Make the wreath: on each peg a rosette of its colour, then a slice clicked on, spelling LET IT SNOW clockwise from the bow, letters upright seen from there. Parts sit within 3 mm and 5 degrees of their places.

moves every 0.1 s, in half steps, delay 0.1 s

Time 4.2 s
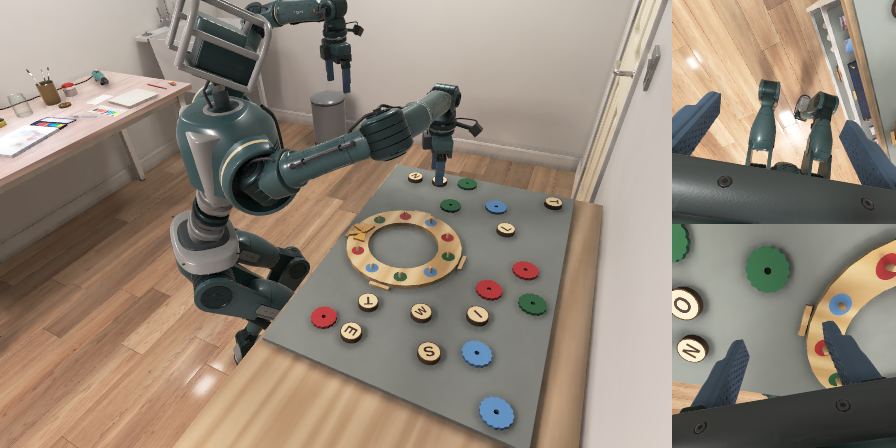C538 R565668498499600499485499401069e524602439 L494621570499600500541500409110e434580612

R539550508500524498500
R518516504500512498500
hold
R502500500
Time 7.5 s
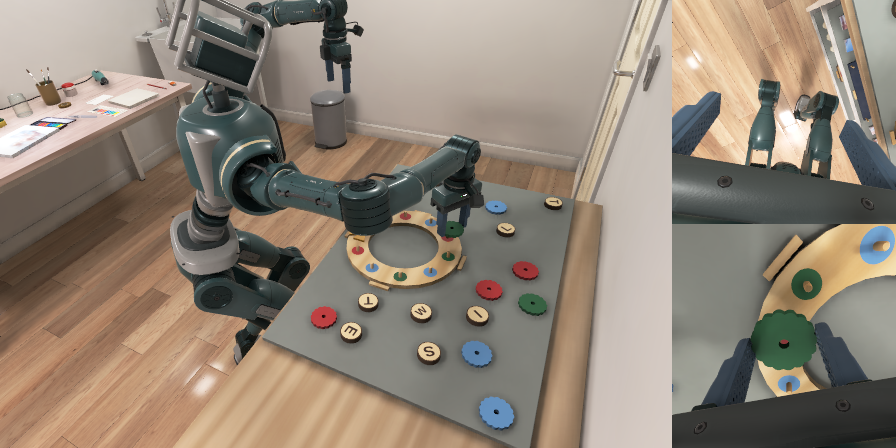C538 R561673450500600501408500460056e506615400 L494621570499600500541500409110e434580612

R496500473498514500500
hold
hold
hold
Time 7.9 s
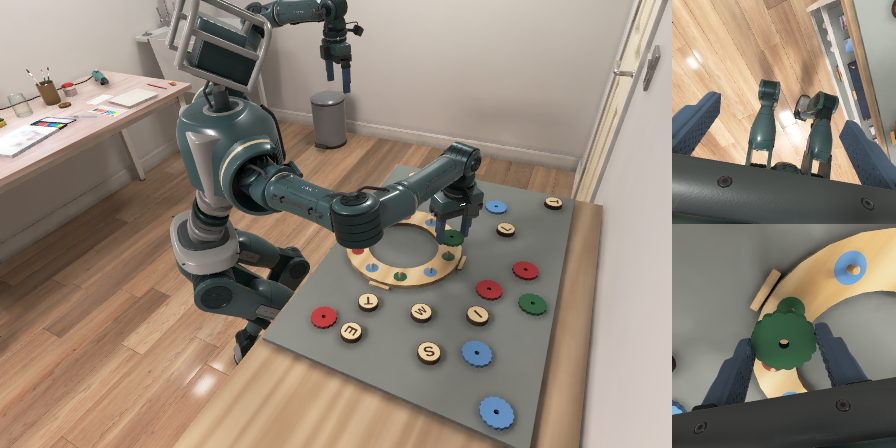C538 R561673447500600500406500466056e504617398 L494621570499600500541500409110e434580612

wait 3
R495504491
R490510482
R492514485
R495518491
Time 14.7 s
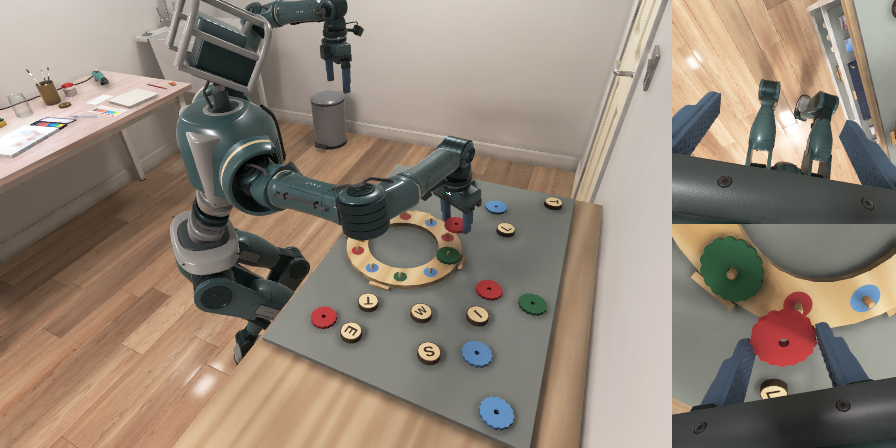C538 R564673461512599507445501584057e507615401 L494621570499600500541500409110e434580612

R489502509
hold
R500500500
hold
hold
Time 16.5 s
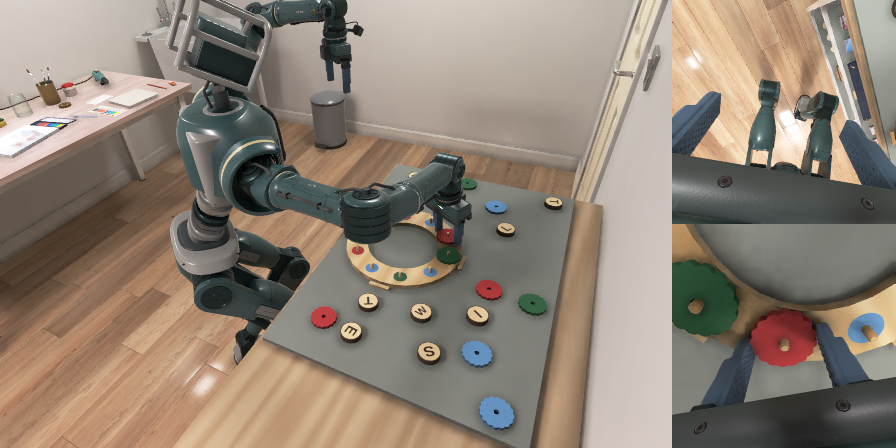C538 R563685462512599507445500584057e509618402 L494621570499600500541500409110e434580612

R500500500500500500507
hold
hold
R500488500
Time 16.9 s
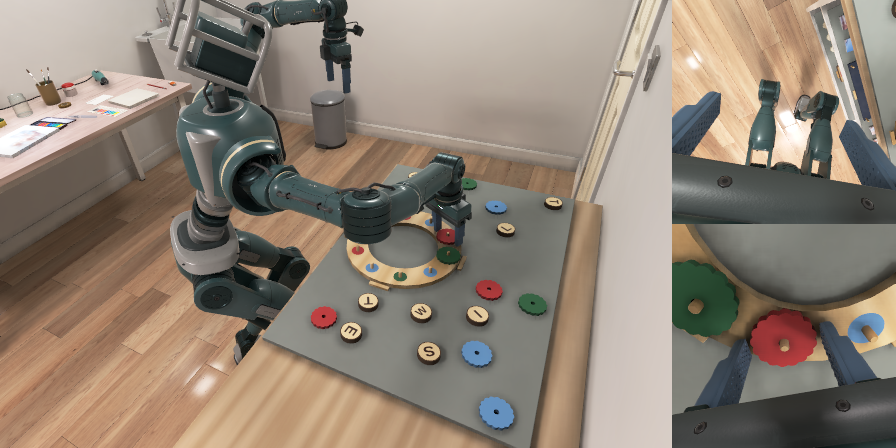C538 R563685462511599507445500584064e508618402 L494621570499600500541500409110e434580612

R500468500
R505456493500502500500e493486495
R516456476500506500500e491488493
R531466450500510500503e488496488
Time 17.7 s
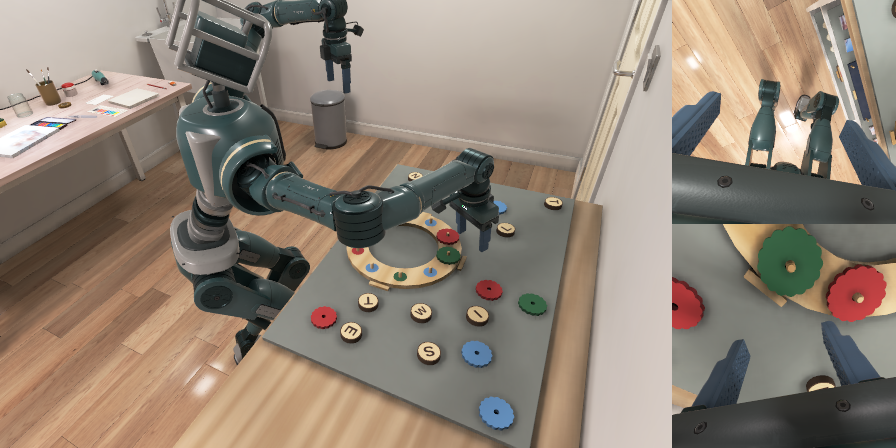C538 R577675439512599506459500591067e505617398 L494621570499600500541500409110e434580612

R573500385500522498500
R572504387500520498500
R570512393498520500500
R559518411498518500500
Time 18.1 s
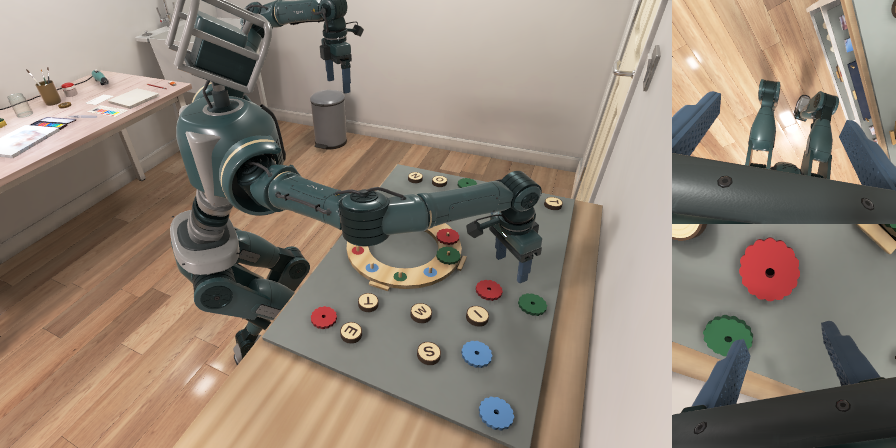C538 R592676414513599504473499596067e510618403 L494621570499600500541500409110e434580612

R541522439498512498500
R525518465498506498500
R512508488
hold
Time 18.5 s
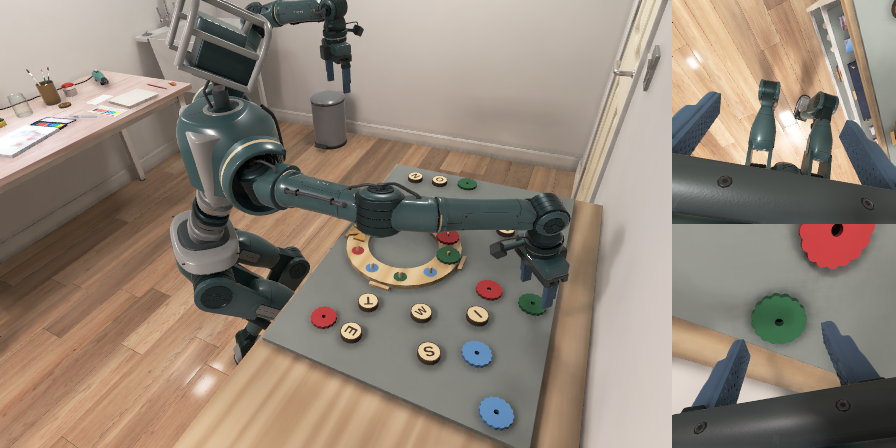C538 R597679405513599503479500598067e515621409 L494621570499600500541500409110e434580612

R500500500
hold
R500508500
R498520498
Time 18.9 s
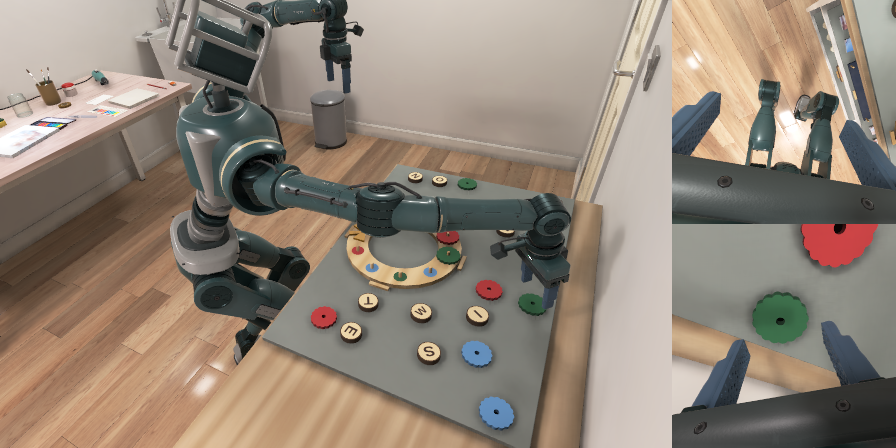C538 R597679405514599503479500598067e515621409 L494621570499600500541500409110e434580612

R496530497
R498534500e502506500
R500530502
R502520500
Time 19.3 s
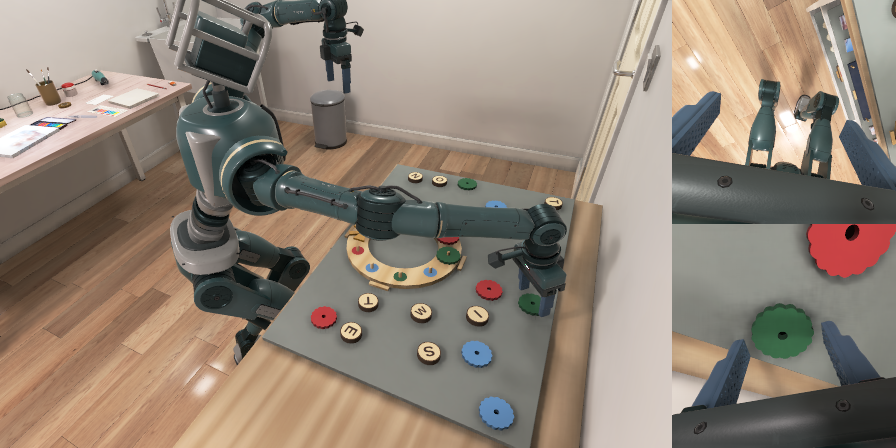C538 R597686405514599503479500598067e515622409 L494621570499600500541500409110e434580612

R500512500
hold
hold
R500500500
R500500500500500500485
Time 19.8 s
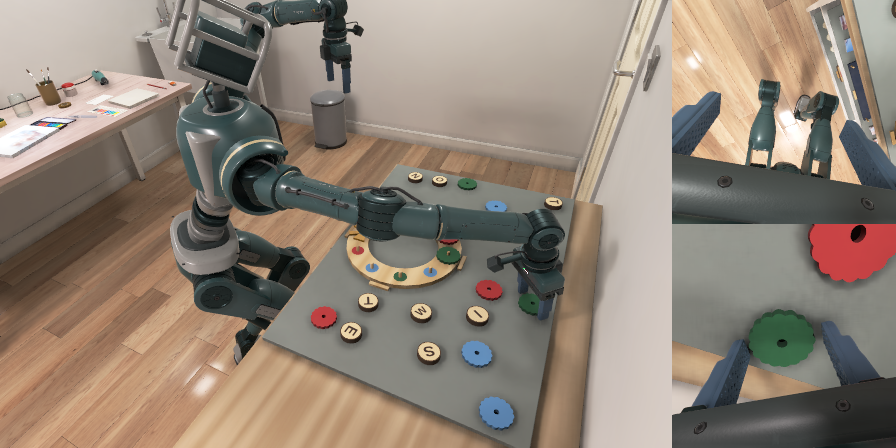C538 R597688405514599503479500598067e515623409 L494621570499600500541500409110e434580612

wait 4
R500500500500500500495
hold
hold
R500480500
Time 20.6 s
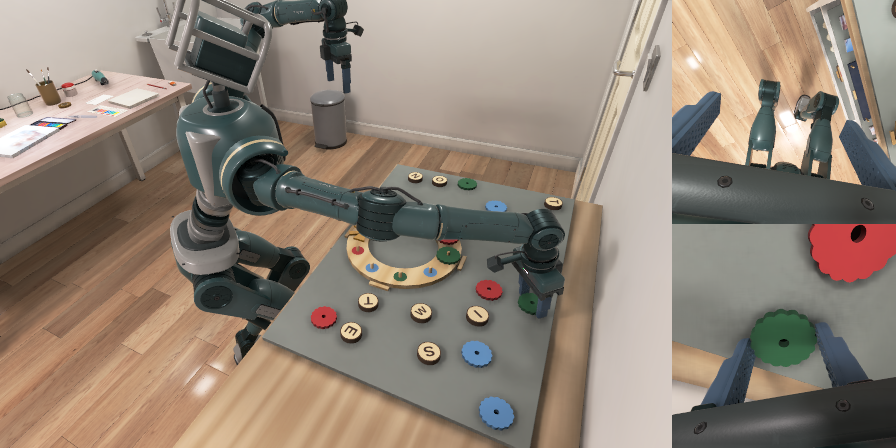C538 R597688405514599503479500598057e515623409 L494621570499600500541500409110e434580612

R498456500
R485442504500502500500
R466442511
R439456520500504500500
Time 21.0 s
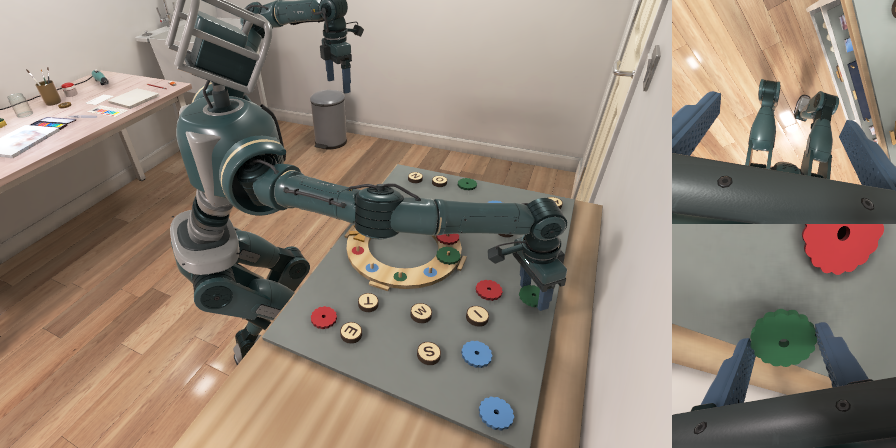C538 R595678406514599502480500598057e511619404 L494621570499600500541500409110e434580612

R417472527500506500500
R402486533502508502500
R394496538502508502500
R389500539500508502500
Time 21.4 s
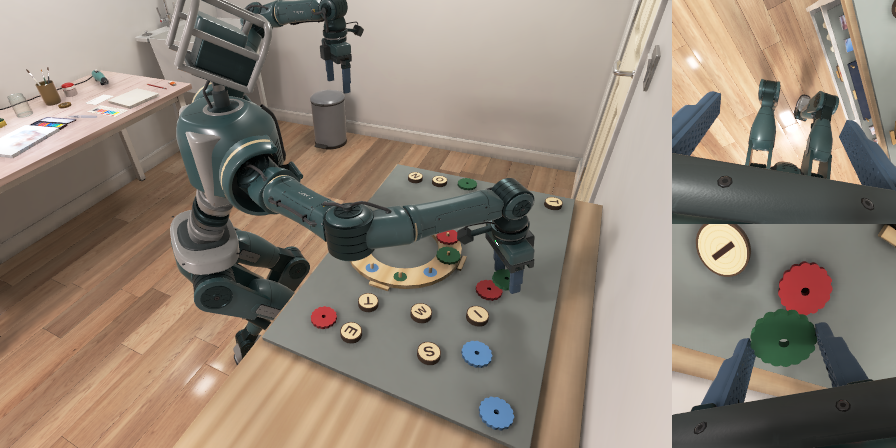C538 R577673412515599502484500599057e495623389 L494621570499600500541500409110e434580612

R389500539500508502500
R389502539500508502500
R389502539500508502500e443550478
R392502537502508502500e448550485
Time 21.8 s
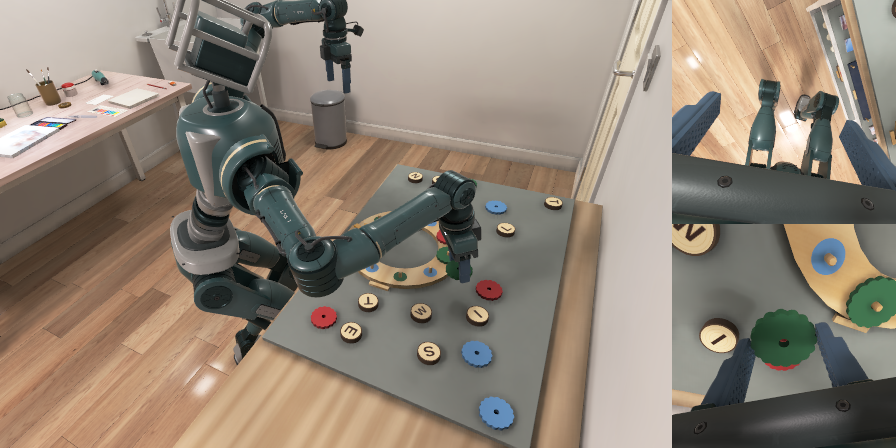C538 R553673421515599501490501600057e481635382 L494621570499600500541500409110e434580612

R396502536502508502500e451546489
R419502527500506502500e463534493
R447502519500504502500
R472502510
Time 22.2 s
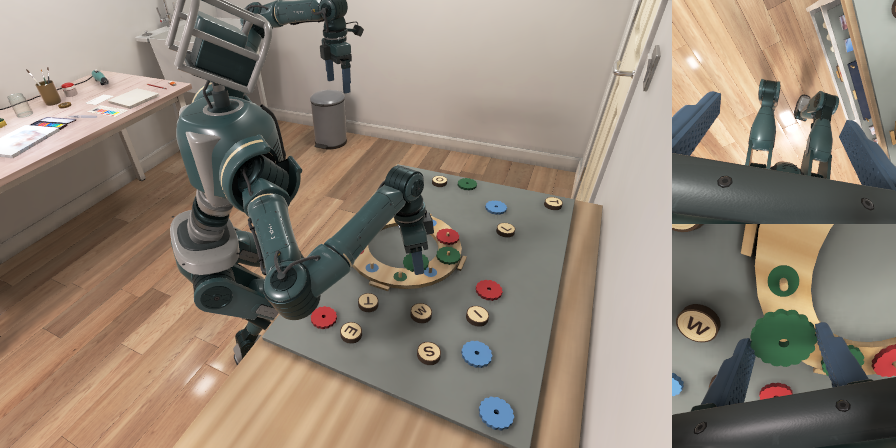C538 R534673428516599500495500600057e472642380 L494621570499600500541500409110e434580612

hold
hold
hold
hold
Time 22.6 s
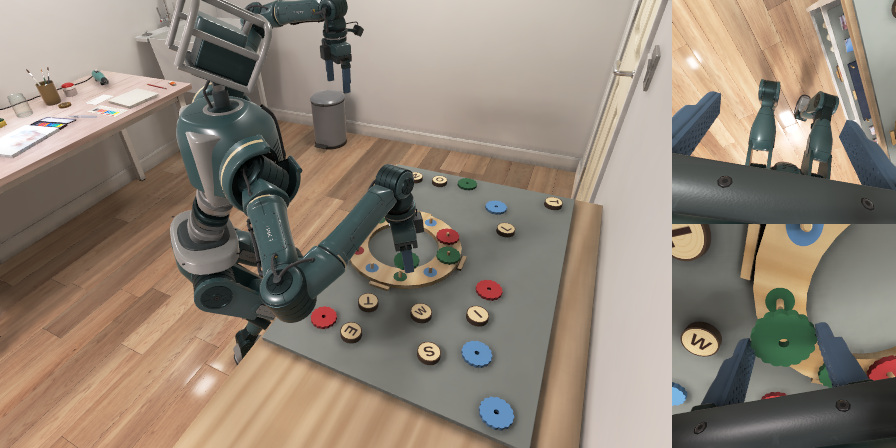C538 R532673429514599500496500600057e472642380 L494621570499600500541500409110e434580612

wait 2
R490506501
R482510501
R484514500e484500498
R490520499e484492496
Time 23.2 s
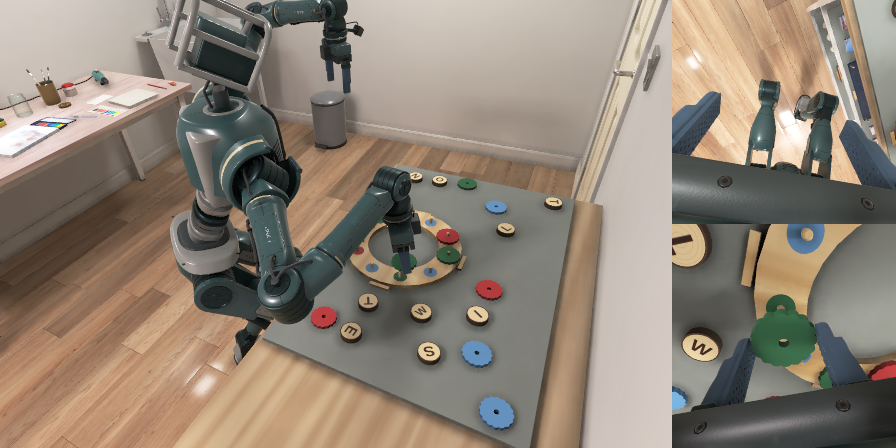C538 R529674429514599500496500600057e469643380 L494621570499600500541500409110e434580612

R494526499e484500496
R498528500
R500526502
R500524500
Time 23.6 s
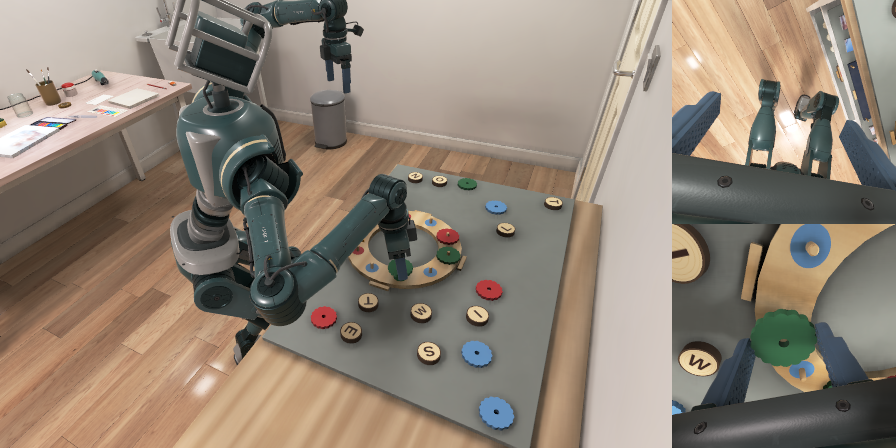C538 R528680429514599500496500600057e467643379 L494621570499600500541500409110e434580612

R500522500
R500520500
R500512500
hold
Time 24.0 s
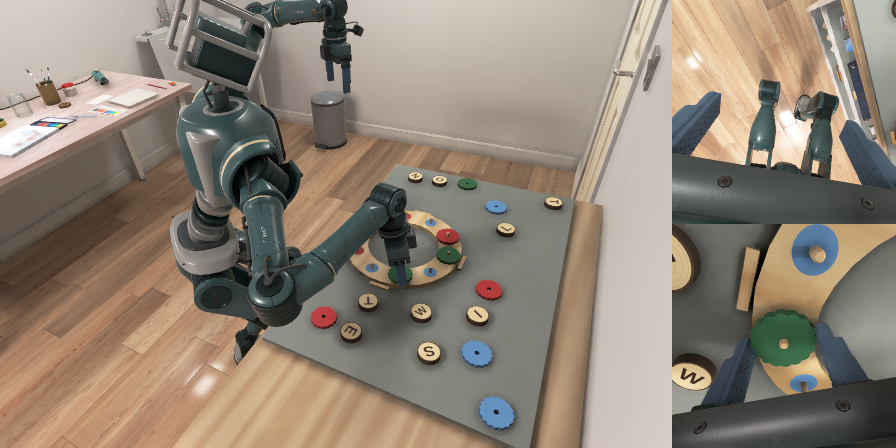C538 R528685429514599500496500600057e466643379 L494621570499600500541500409110e434580612

hold
R500500500500500500510
R500500500500500500507
hold
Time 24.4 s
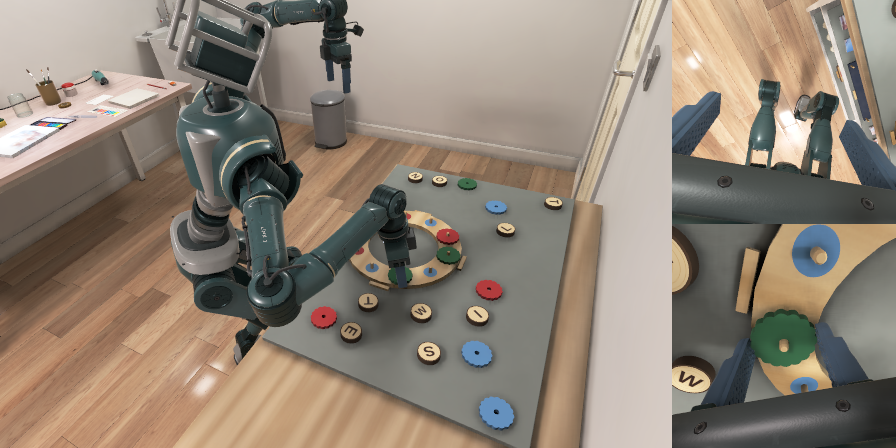C538 R528685429514599500496500600063e466643379 L494621570499600500541500409110e434580612

hold
R500496500
R500478500
R502460498
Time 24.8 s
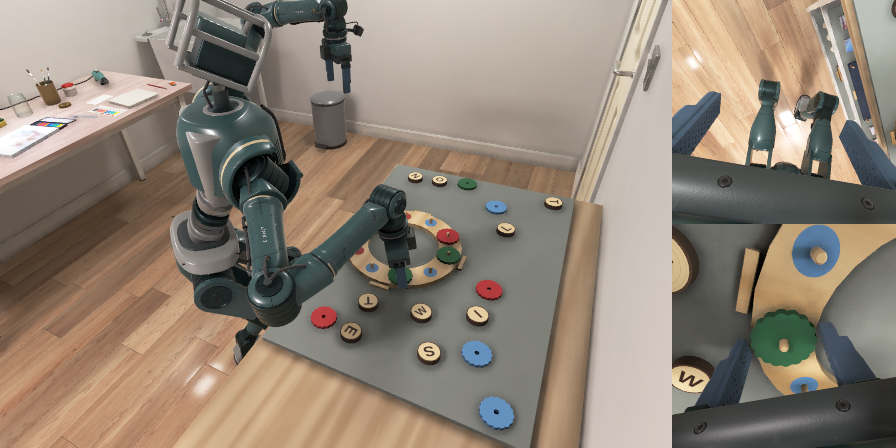C538 R528684429514599500496500600064e466643379 L494621570499600500541500409110e434580612

R506454485
R515458464500502502503e502506500
R528476433500504502500e486502496
R538492404500506500500
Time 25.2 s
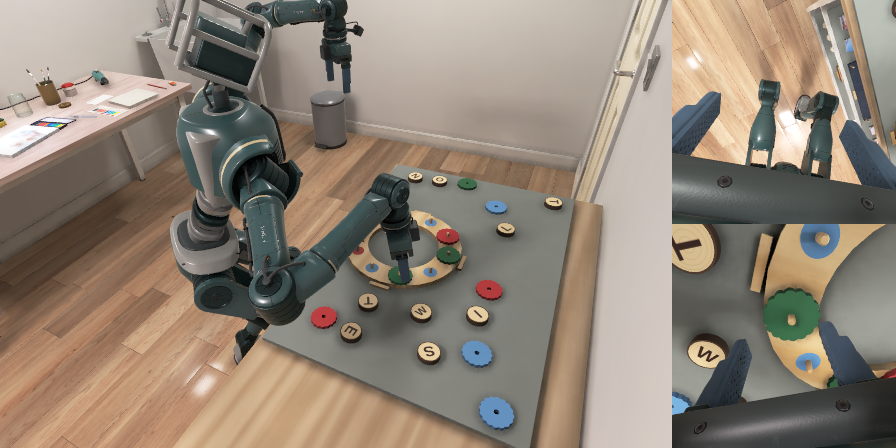C538 R531675423514599501497500600067e466643379 L494621570499600500541500409110e434580612

R544500389500508500500
R547500383500508500500
R547500381500508498500e504498501
R547500381498508498500e516498502
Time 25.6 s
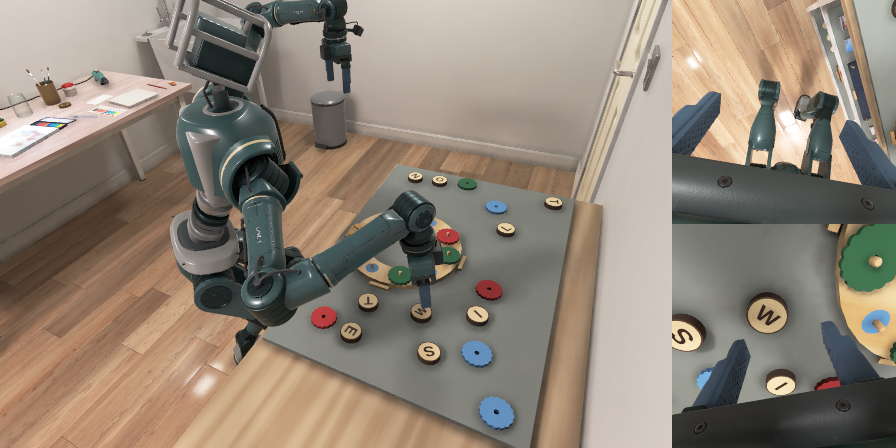C538 R540675399513599500502499600067e464642379 L494621570499600500541500409110e434580612

R549500382498506500500e526486502
R549500382498506500503e538476503
R549500382498508498500e544474506
R549500384498508498500e553466510
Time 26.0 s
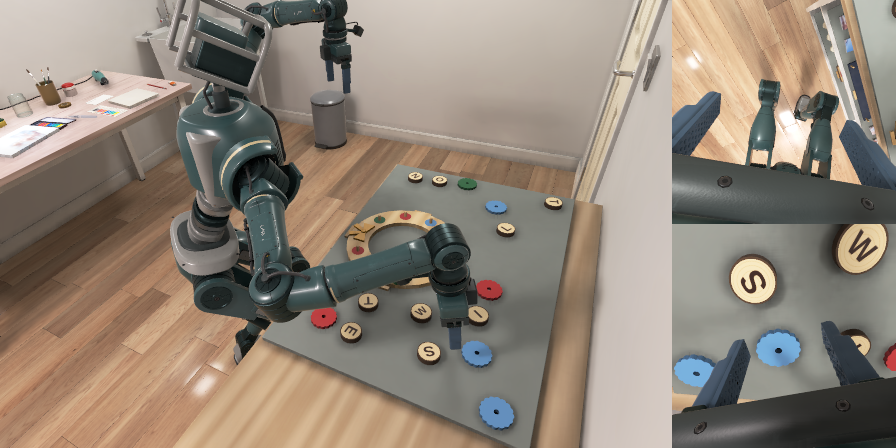C538 R550675373513599500508499600070e471638379 L494621570499600500541500409110e433580612

R545506393498506500500e560466517
R542512405498506500500e564460519
R533516422498506498500
R524522443
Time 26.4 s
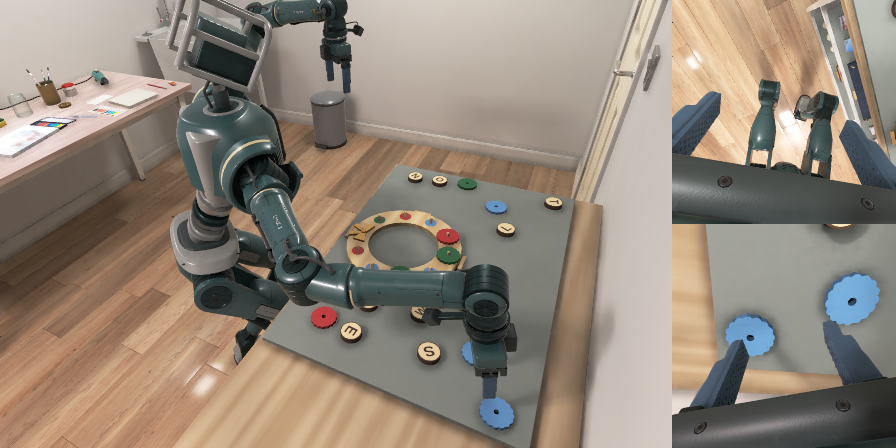C538 R558676351513599500513499599070e485630384 L494621570499600500541500409110e434580612

R517516466
hold
R502500498498502500500
hold
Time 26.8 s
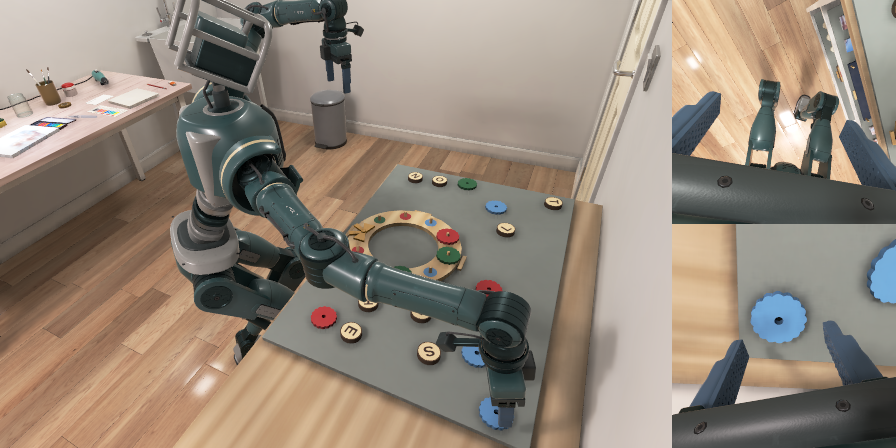C538 R561679345514599499513499599070e490628386 L494621570499600500541500409110e434580612

hold
R500502500
R498514498
R495526495
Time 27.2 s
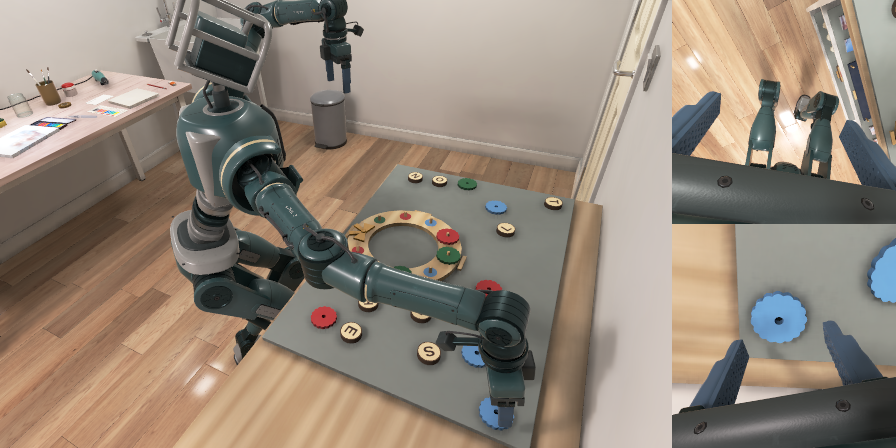C538 R560680345514599498514500599070e489628386 L494621570499600500541500409110e434580612

R495534495
R498534498
R500526500
R502516500
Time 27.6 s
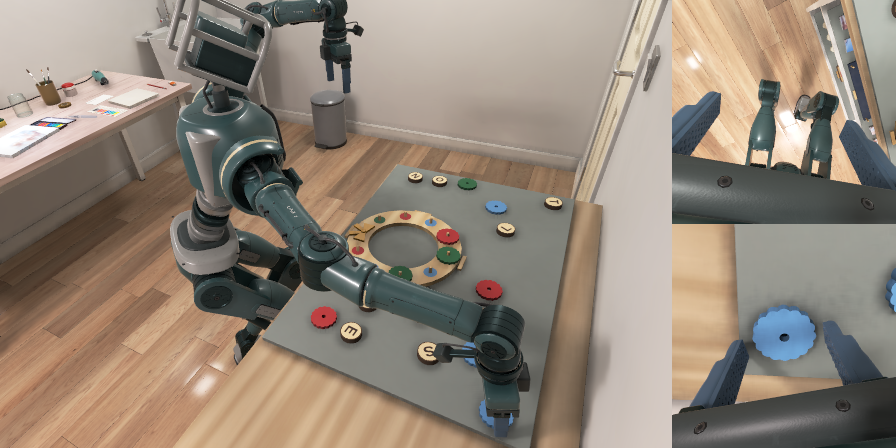C538 R560687344514599498514500599070e489629386 L494621570499600500541500409110e434580612

R500508500
hold
hold
R500500500500500500482
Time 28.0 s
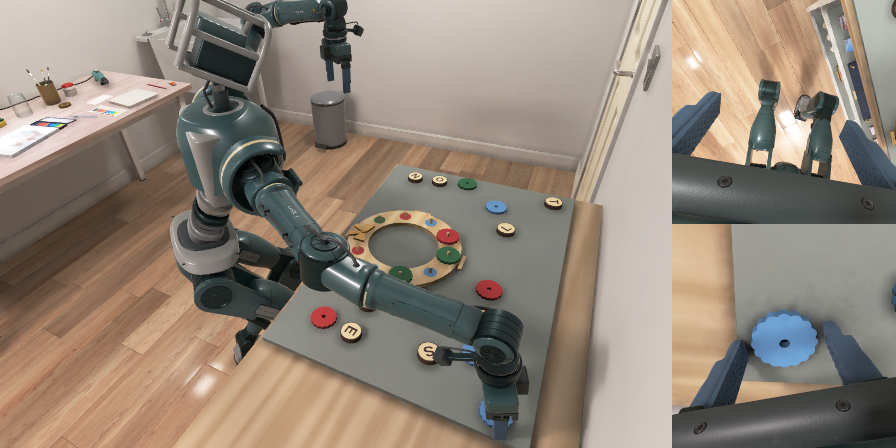C538 R560688344514599498514500599070e489629386 L494621570499600500541500409110e434580612

hold
hold
hold
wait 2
R500478500
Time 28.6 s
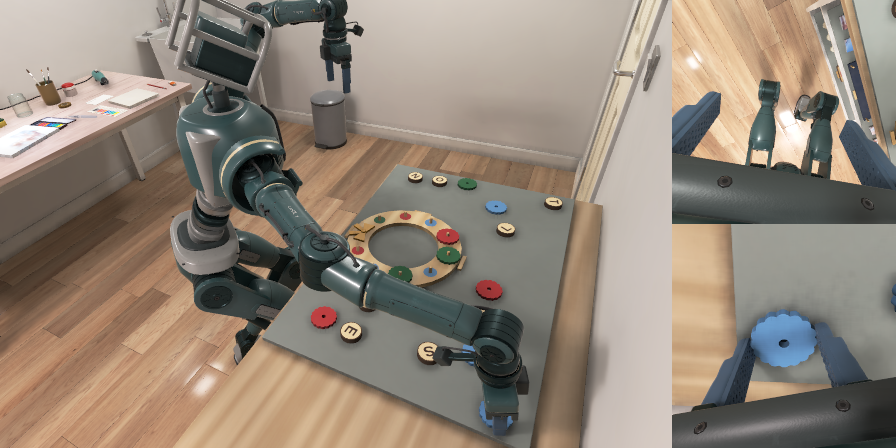C538 R560688344514599498514500599056e489629386 L494621570499600500541500409110e434580612

R499456504
R497444518500498500500
R495444538500496500500
R489456567500494500500
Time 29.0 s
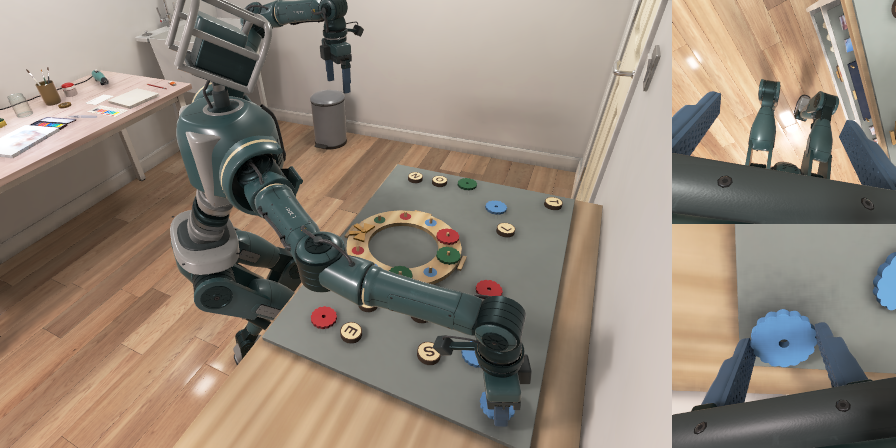C538 R559679347514599498513500599056e485629384 L494621570499600500541500409110e434580612

R483470595500492500500
R480484612500490500500
R479496620502490502500e463526491
R478502624502490502500
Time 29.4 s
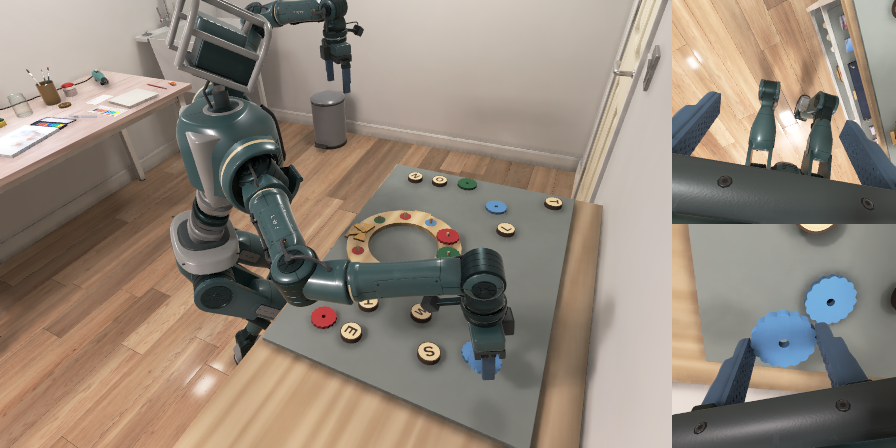C538 R556673368515599498507501600056e475635380 L494621570499600500541500409110e434580612

R480502626502488502500
R478504628502488502500
R478504626502490502500
R478504624502490500500e514496504
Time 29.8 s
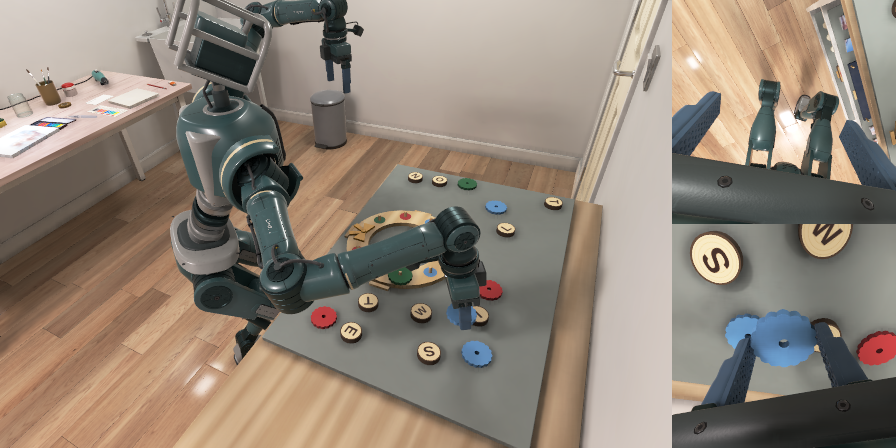C538 R552673395514599499499501600056e473635380 L494621570499600500541500409110e434579612

R480502626504488501500e523498507
R481502623504488503500
R480502614502490502500
R483504589502492502500
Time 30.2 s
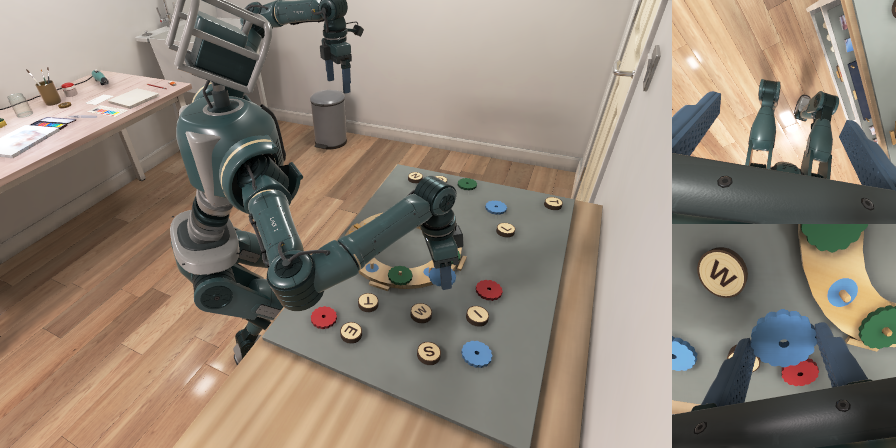C538 R548673421514599501491500600056e479633381 L494621570499600500541500409110e434580612

R490502557
R496502530502498500500
hold
hold
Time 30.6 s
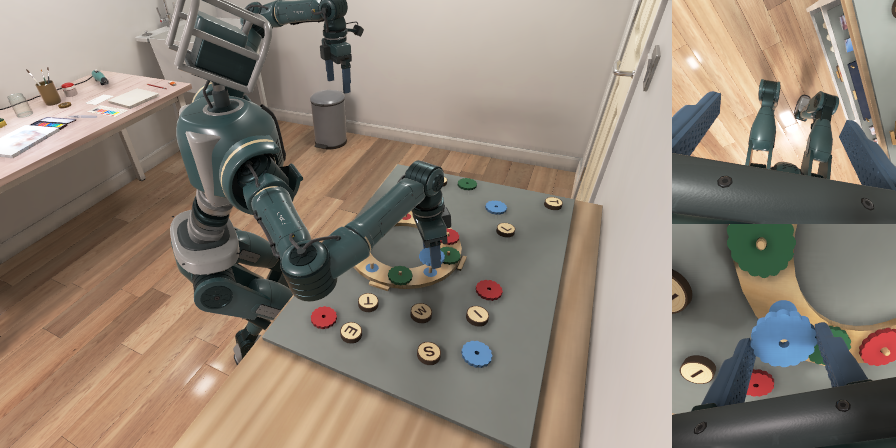C538 R546673432514599502489500599056e482631383 L494621570499600500541500409110e434580612

hold
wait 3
R500512498
R500526498
R500534500
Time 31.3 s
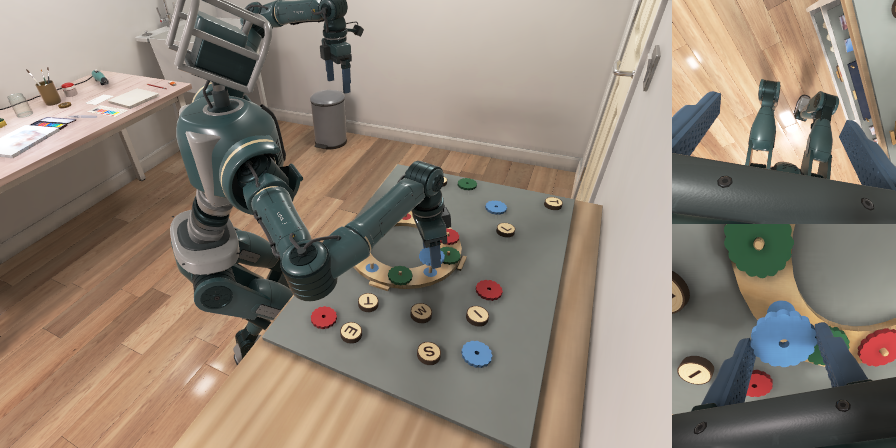C538 R546675431514599502489500599056e482631382 L494621570499600500541500409110e434580612

R500532500
R500528500
R500524500
R500522500
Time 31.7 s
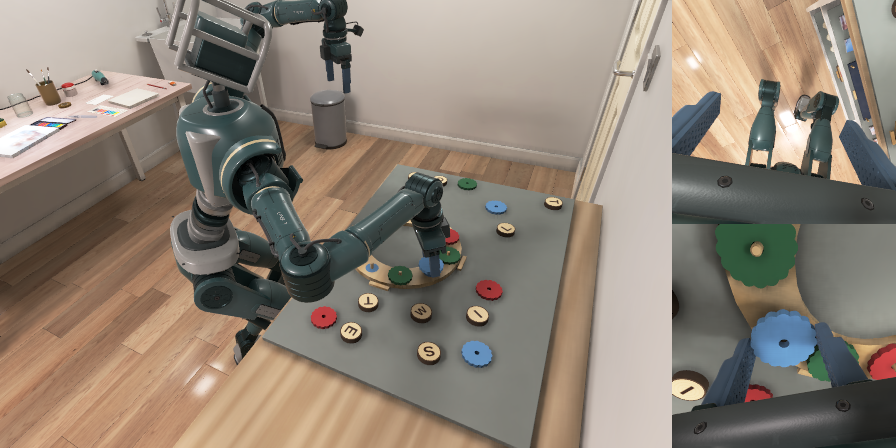C538 R546681431514599502488500599056e481632382 L494621570499600500541500409110e434580612

R500520500
hold
hold
R500500500
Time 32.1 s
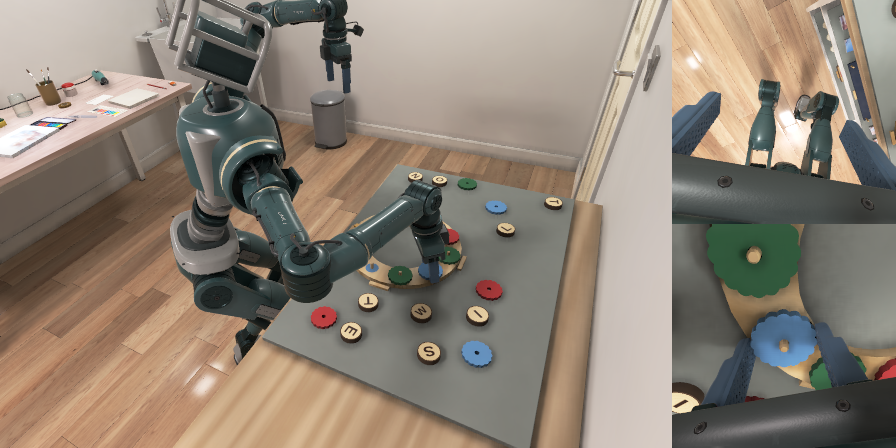C538 R546685431514599502488500599056e481632382 L494621570499600500541500409110e434580612

hold
R500500500500502500510
R500500500500502500508
hold
hold
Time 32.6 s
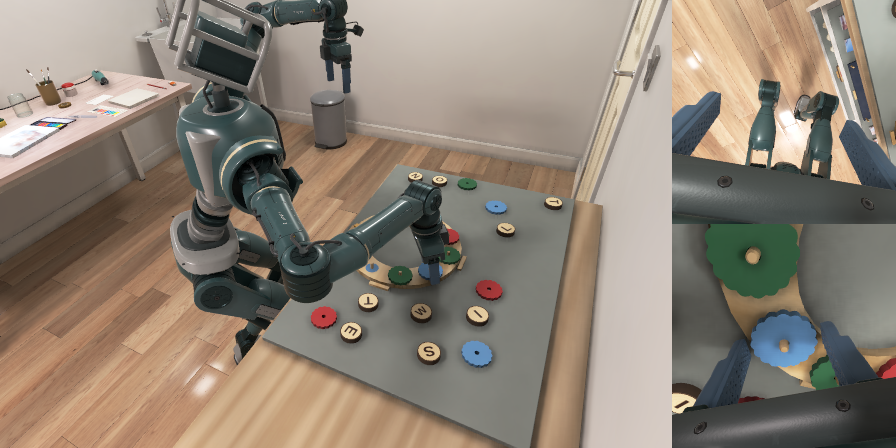C538 R546685431514599502489500599064e481632382 L494621570499600500541500409110e434580612

R500496500
R500478500
R500460498
R504454484500500502500
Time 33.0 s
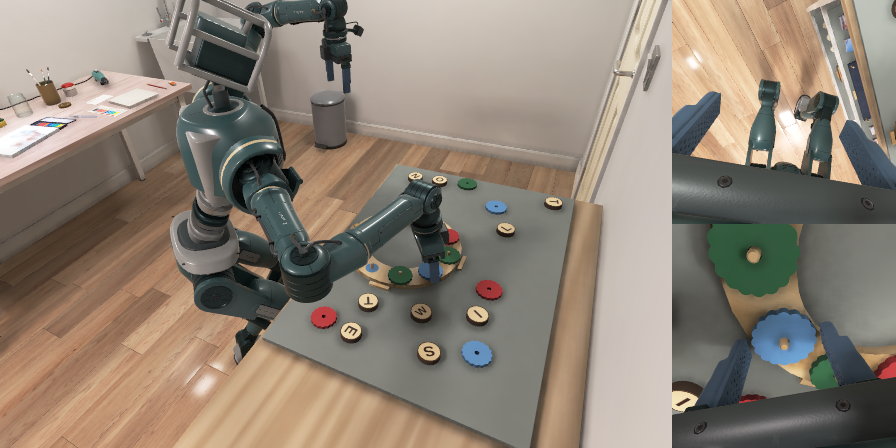C538 R546682431514599502489500599064e481631382 L494621570499600500541500409110e434580612

R509460465499500504503
R517476434499502504500
R523492406499504506500
R528500391499504508500e490512499
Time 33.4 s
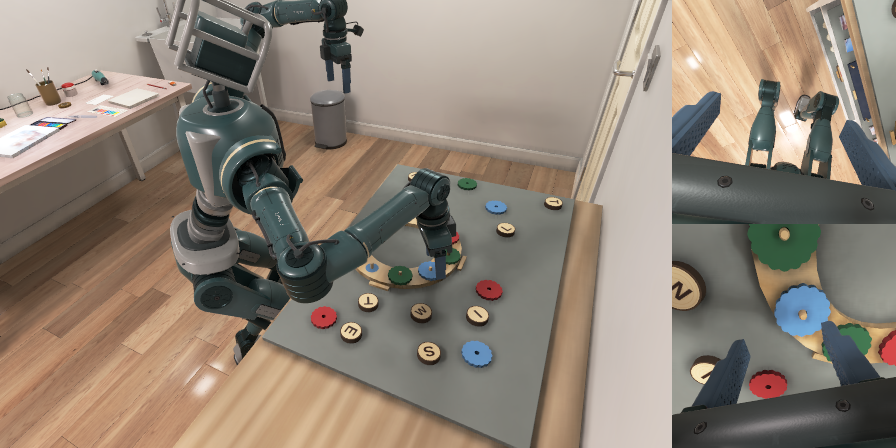C538 R549675421512599501490500600067e479632381 L494621570499600500541500409110e434580612

R528500389499504508500
R528500387499504508500
R528502387499504508500
R529508391497504508500
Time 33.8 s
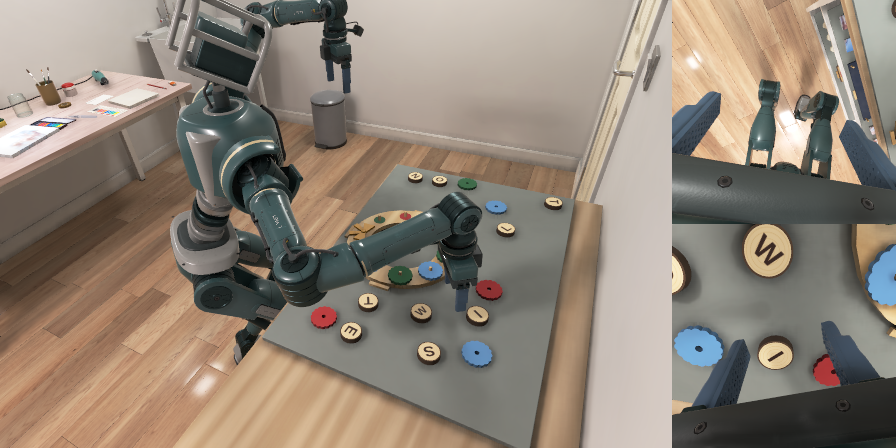C538 R555675396505600501493499600067e480632382 L494621570499600500541500409110e434580612

R527516397497504506500
R521520424497504504500
R513520451
R509512477498500502500
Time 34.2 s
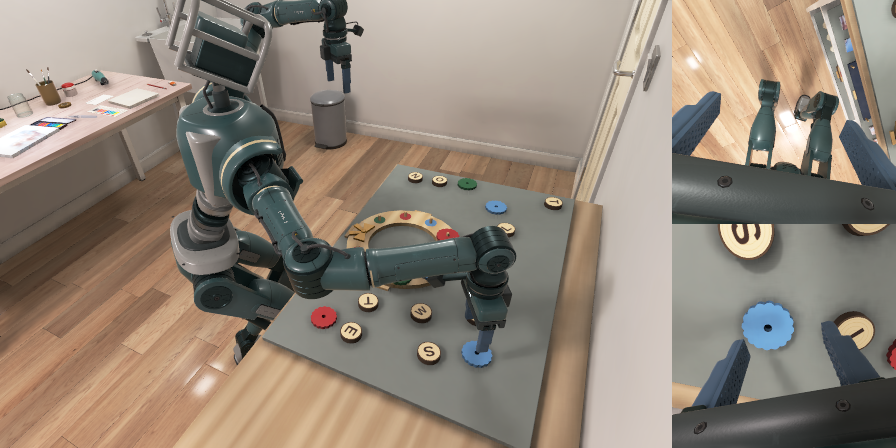C538 R559678377501600501496499600067e485630384 L494621570499600500541500409110e433580612

R503504492
hold
hold
R498514500
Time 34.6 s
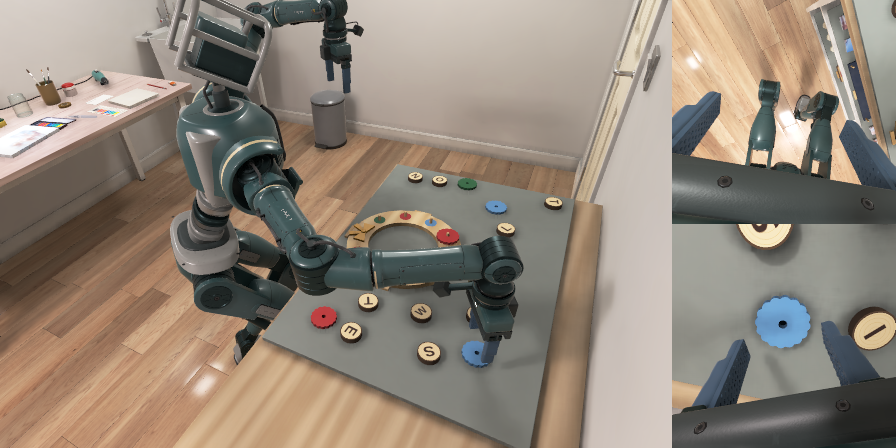C538 R560679375500600500496500600067e486630384 L494621570499600500541500409110e434580612

R496528499
R496534499
R500534500
R500528500
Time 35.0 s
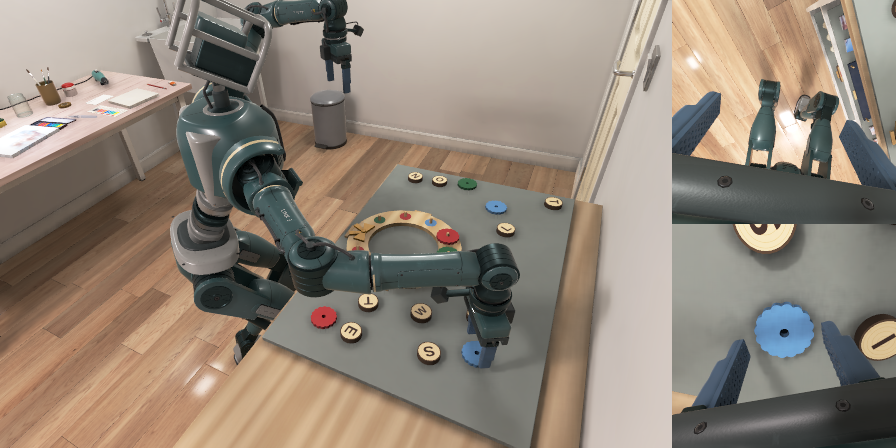C538 R559685375500600500496500600067e485630384 L494621570499600500541500409110e434580612

R500518500
hold
hold
R500500500500500500485
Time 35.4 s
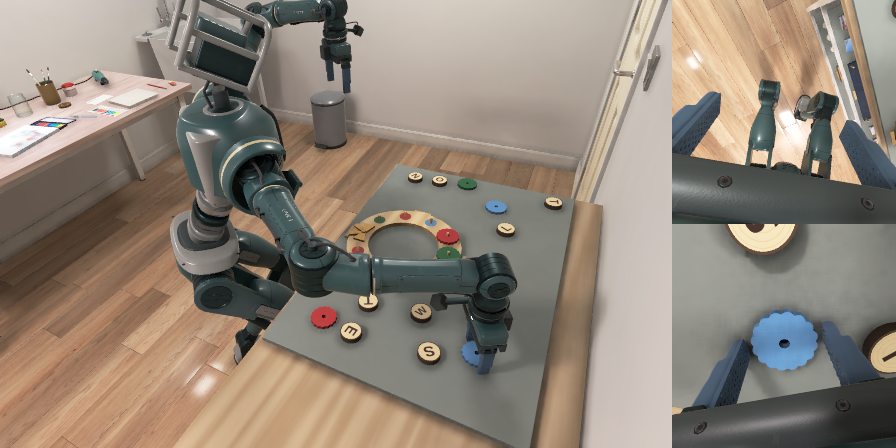C538 R559688375500600500496500600067e485630384 L494621570499600500541500409110e434580612

hold
hold
hold
hold
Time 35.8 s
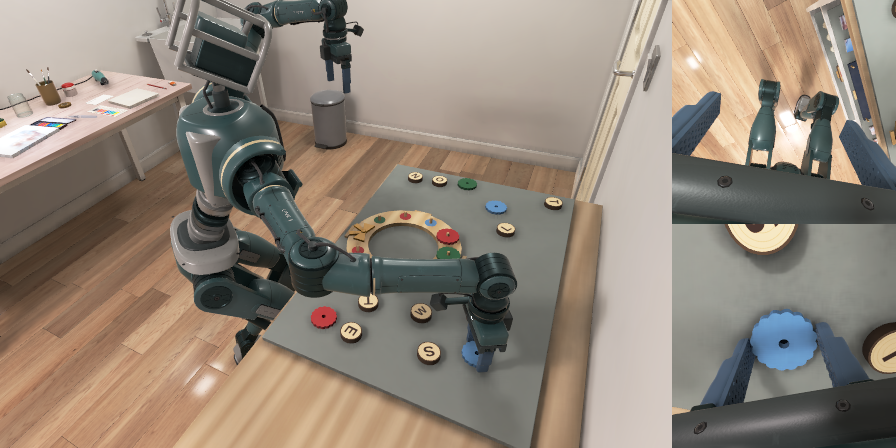C538 R559688375500600500496500600057e485630384 L494621570499600500541500409110e434580612

R500500500500500500494
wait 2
R500478500
R498456502
R490444515
R477444531500498500500
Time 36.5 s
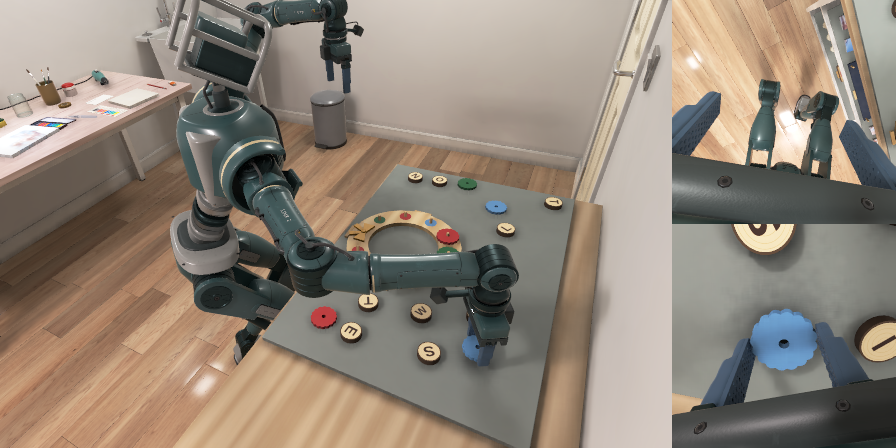C538 R558680376500600500496500600057e484630383 L494621570499600500541500409110e434580612

R458456557500494500500e463520487
R438470580502492500500e454532485
R428486593500492502500
R425496601502490502500
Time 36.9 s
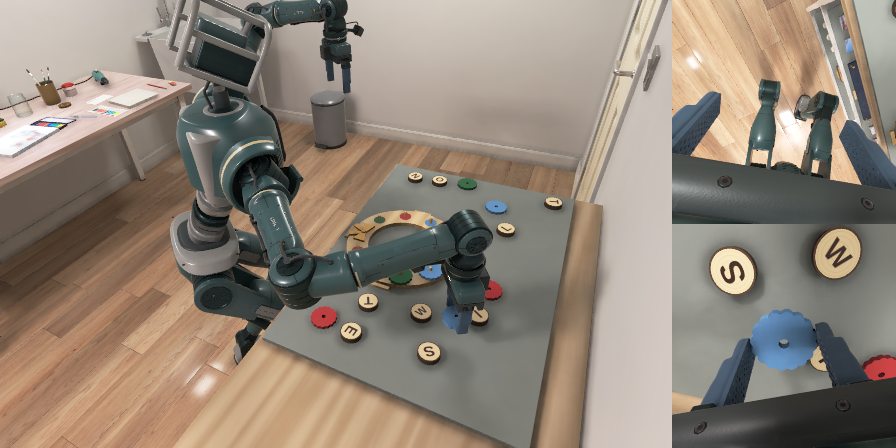C538 R547673392501600499491501600057e474635380 L494621570499600500541500409110e434579612

R423502602502490502500
R425502603502490502500
R425502603502490502500
R425502601502492502500
